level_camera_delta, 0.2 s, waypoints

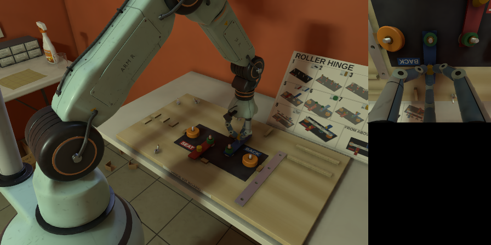R 172 580 751, 0 100 0, -32 0 95, 13, tips 0 -14 146, 13 8 146, -12 7 146. Base. Camera 650, -2 57 82, 100 4 0

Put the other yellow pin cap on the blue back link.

R500503500500500500488t500511495i487493493m513493492 B500500500
